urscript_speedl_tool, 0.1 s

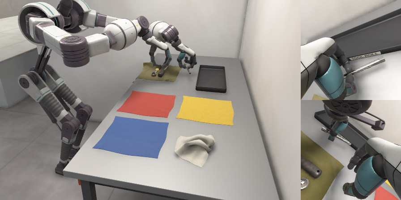R 55 454 1420, -1 100 0, 100 1 -9, 40, tips 21 28 153, 30 88 154, 6 88 154. L 236 523 1524, 0 100 -1, -99 0 -16, 0, tips 24 -43 133, 27 -69 135, 9 -56 78. Base. Camera 1435, 0 44 90, 100 0 0

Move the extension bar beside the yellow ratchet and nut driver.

speedl(in_tool([0.000, 0.000, 0.000, 0.00, 0.00, 0.00]), a=5) # right
rq_move(170) # right
set_thumb([0.000, 0.000, 0.000]) # right
set_index([0.000, 0.000, 0.000]) # right
set_middle([0.000, 0.000, 0.000]) # right
speedl(in_tool([0.000, 0.000, 0.000, 0.00, 0.00, 0.00]), a=5) # left
rq_move(255) # left
set_thumb([0.000, 0.000, 0.000]) # left
set_index([0.000, 0.000, 0.000]) # left
set_middle([0.000, 0.000, 0.000]) # left
set_base([0.000, 0.000, 0.00])
